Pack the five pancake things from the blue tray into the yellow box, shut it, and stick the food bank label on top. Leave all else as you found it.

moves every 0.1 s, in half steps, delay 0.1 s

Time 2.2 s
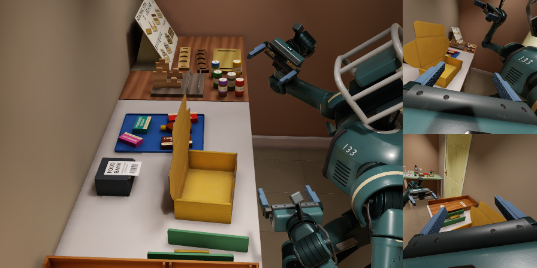C534 R543644549435508425430456556110e574697639 L549688469487509599599502513110e601743404

hold
B502498500
B507492500
B514485500
B520478500
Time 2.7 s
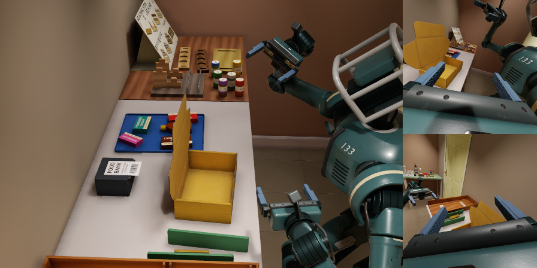C534 R541644551435508425430456556110e573697641 L547688471487509599599502513110e600743405

B524473500
B527469500
B528468500
B527469500
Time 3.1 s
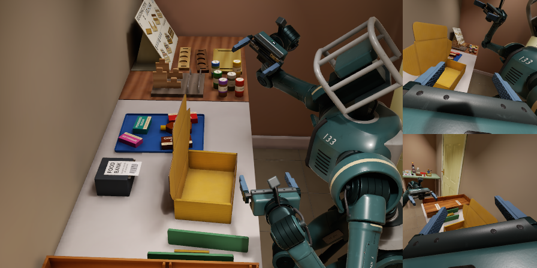C534 R531644564435508425430456556110e563697652 L537688484487509599599502513110e590743417

B524473500
B520477500
B515483500
B509490500
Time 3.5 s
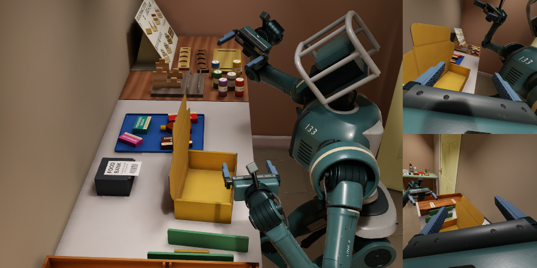C534 R521644577435508425430456556110e553697665 L527688496487509599599502513110e580743430

hold
hold
hold
hold
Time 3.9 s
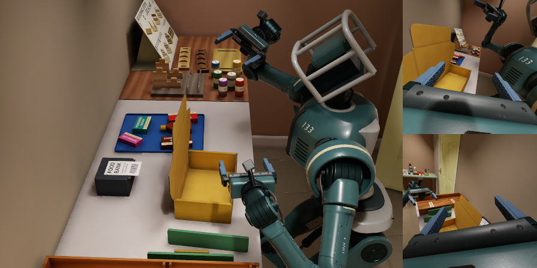C534 R520644578435508425430456556110e550697668 L526688497487509599599502513110e578743433

hold
hold
R489522518501506491460 L488504487490490495460
R476546539503512484460 L477510474482482489460
R467564554504518478460 L473512468479478486460
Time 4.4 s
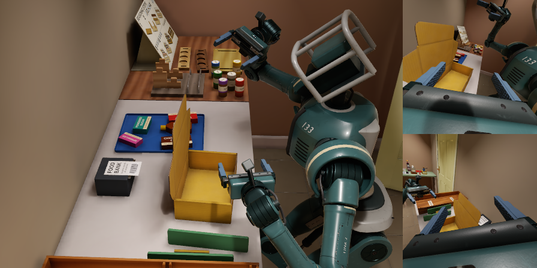C534 R518648581433511427430459558103e552698669 L524689495482514597598500518103e578741431

R459576565504520472500 L471512467477478486460
R457582570504522472500 L471512467477478486460
R457582570504524472500 L473512467477478486460
R459580569504524472500 L474514464477478486500
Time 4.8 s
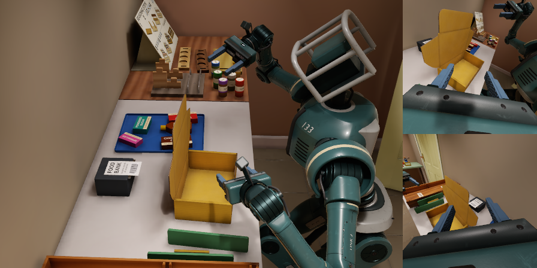C534 R509664595426527439433471568067e565704676 L518691488469533589594494535067e581732424

R459582569504526472500 L474514464477478486500
R459582571504526472500 L473512467477478486500
R461582571504524472500 L473512467477478486500
R459582571504524472500 L474512464477478486500
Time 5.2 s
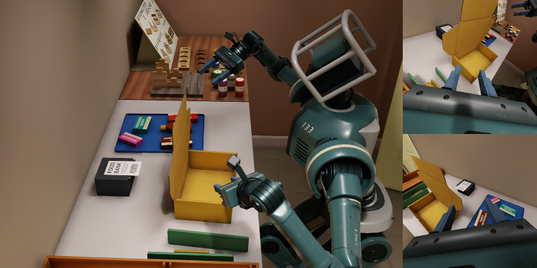C534 R500682611424545454442483580067e578705681 L512694480460551576586492551041e583721419

R461582571504524472500 L476512463477478486500
R463582570504524472500 L476512463477478486500
R463582570504524472500 L476512463477478486500
R463580570504522472500 L476512463477478488500
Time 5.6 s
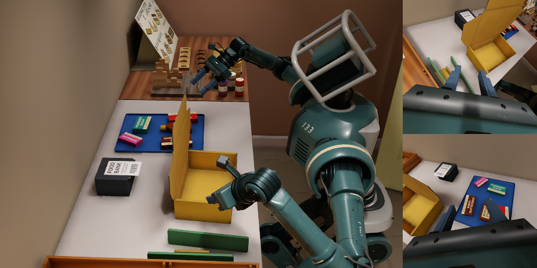C534 R491701626429563469454492589067e583705682 L506697472455568558575494566041e585708416

R463582570504522472500 L476510463477478488500
R465582569504524472500 L477510467479480488500
R465580569504524472500 L483508474482484491500
R466578567504524474500 L491504484490490495500
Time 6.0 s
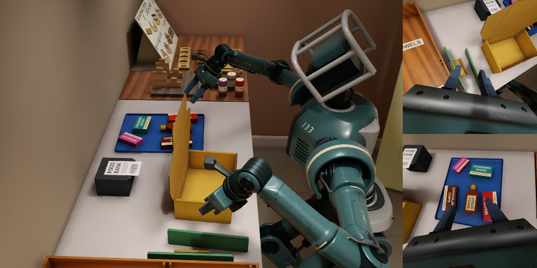C534 R483719642440578482470499595067e579709680 L502699464454580538563499578041e586694415

R469572562505522475500
R477554547502516480500 L500500500
R485534532502510487500
R492516515502506493500
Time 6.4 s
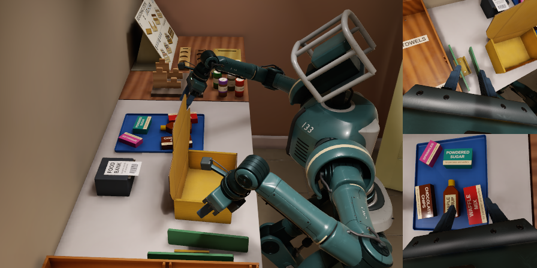C534 R477733654452587491483501599067e571713677 L501699462454582535560500580041e586689415

hold
R500498500
hold
hold
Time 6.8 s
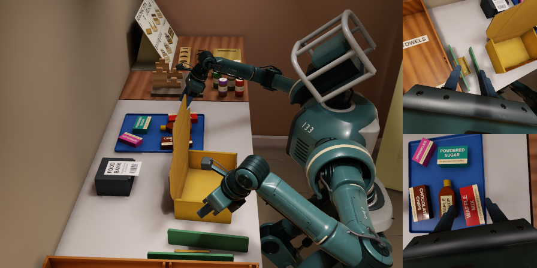C534 R477734655454588493485500599067e570714676 L501699463454582535561500580041e586690415

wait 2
R496524499
R491550499
R493554498500502500500
R496546499
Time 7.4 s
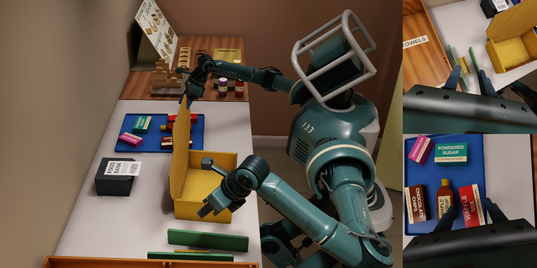C534 R476740655454588493485500599067e570715676 L501699463454582535561500580041e586690415

R498540501
R500532500
R500518500
hold
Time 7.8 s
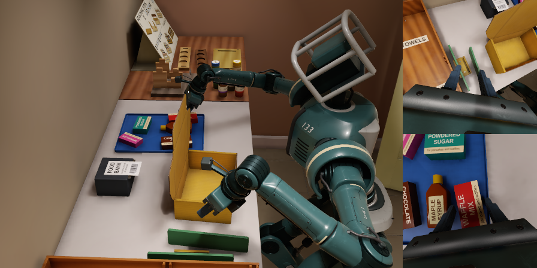C534 R475749654454588493486500599067e572718676 L501699463454582535561500580041e586690415

hold
R500500500500500500497
R500500500500500500497
R500500500500500500497
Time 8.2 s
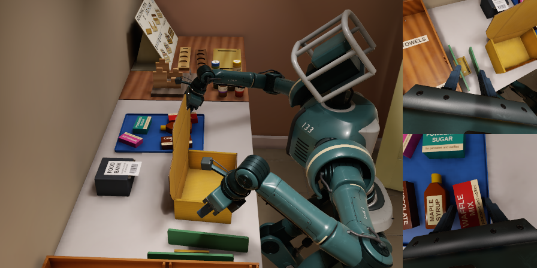C534 R475749654454588493486500599064e572718676 L501699463454582535561500580041e586690415

hold
R500498500500500500497
hold
R500500500500500500497
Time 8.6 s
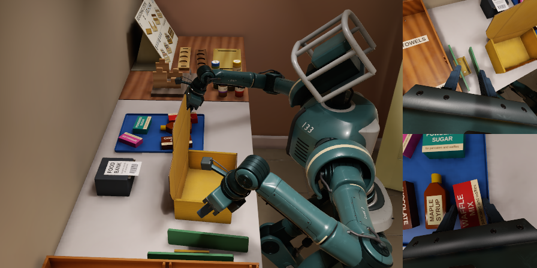C534 R475749654454588493486500599058e572718676 L501699463454582535561500580041e586690415

hold
R501500502500500500497
hold
R500500500500500500497
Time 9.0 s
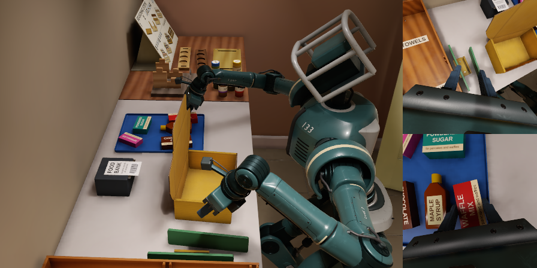C534 R475749654454588493486500599055e572718676 L501699463454582535561500580041e586690415

R500500500500500500497
R500500500500500500497
R500500500500500500497
R500500500500500500497
R500496500500500500497
R500472500500500500497
R501444497500500500497
R509436487500500500497
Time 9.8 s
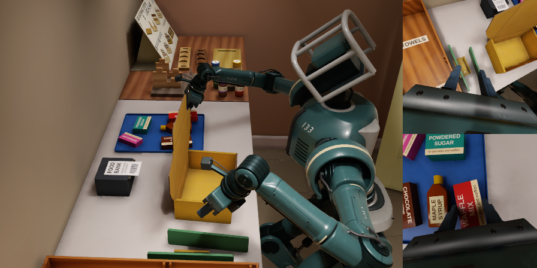C534 R475745655454588493486500599054e571717676 L501699463454582535561500580041e586690415

R519442473500502500497
R535456451500504500497
R550470432500504500497
R559480421500504500497
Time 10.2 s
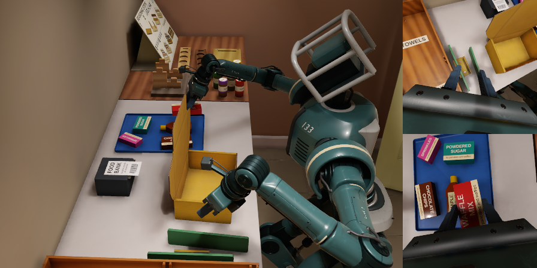C534 R481734647453588494488500599054e570714677 L501699463454582535561500580041e586690415

R562482416500506500497
R563482412500506500497
R562482410497504499497
R558484409497504499497
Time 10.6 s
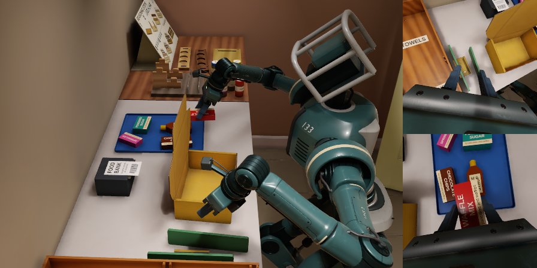C534 R495729628453588497492499600054e571714677 L501699463454582535561500580041e586690415

R550486405499506498497e438506469
R540488398499506496497e421488462
R529490392499506496497e409470451
R519492392499506498497e406458439
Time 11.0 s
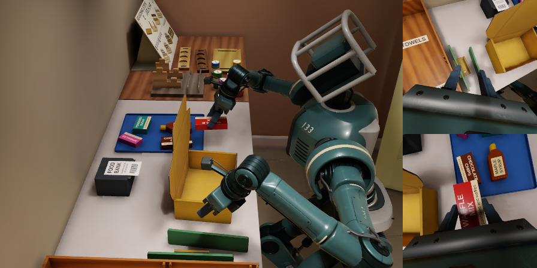C534 R505726607454589498496500600054e558714671 L501699463454582535561500580041e586690415

R506494391500506500497e410450434
R495496390498506501500e417444427
R489498390499504503500e426434416
R487500391498504501500e435432413
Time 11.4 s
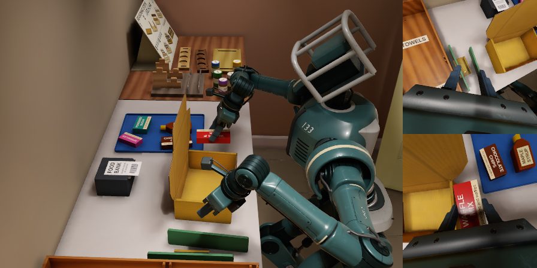C534 R506725583453588501501500600054e538703656 L501699463454582535561500580041e586689415

R487498391498506501500e447426410
R487500391498506501500e458426404
R487498391498504501500e467442399
R485498392497504499500e473466393
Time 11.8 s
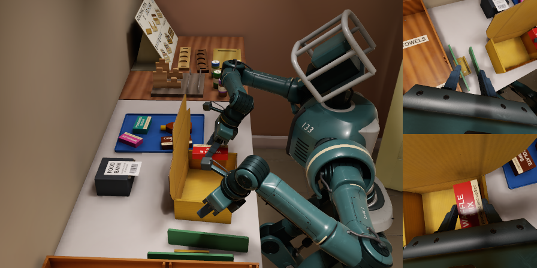C534 R503725559453588503505499600054e526687635 L501699463454582535561500580041e586690415

R485500392497506499500
R486500393498506501500
R488498399498504501500
R491498423
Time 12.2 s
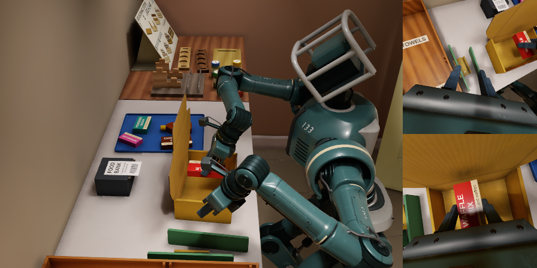C534 R500725535453588505510499599054e521682611 L501699463454582535561500580041e586689415

R493500450498502501500
R495500476
hold
R500498500
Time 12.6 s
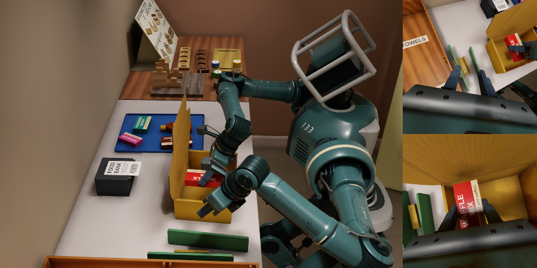C534 R499725526453588506511500599054e522681598 L501699462454582535561500580041e586690415

hold
hold
R496524501
R495550504
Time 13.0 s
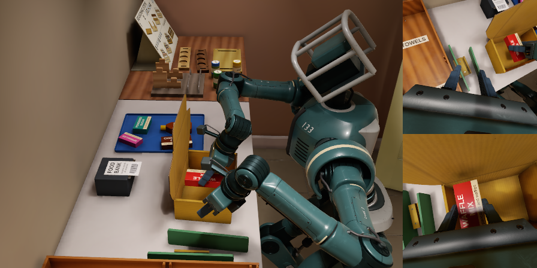C534 R499726526453588505511500599054e521681599 L501699463454582535561500580041e586690415

R493568504
R491574505
R493570504
R495558504
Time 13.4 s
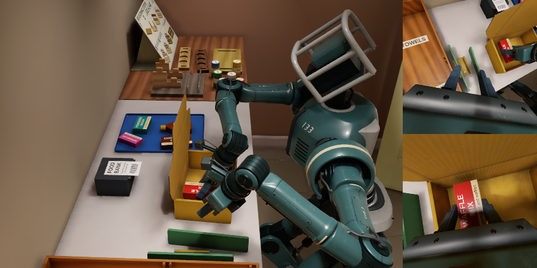C534 R497741527453588505511500599054e520689600 L501699463454582535561500580041e586690415

R497542503
R498528501500500500513
R500514500
hold
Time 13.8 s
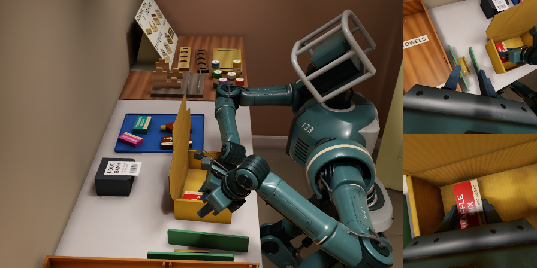C534 R497749527453588505511500599059e520694600 L501699463454582535561500580041e586690415

hold
hold
hold
R502472499
R504444501
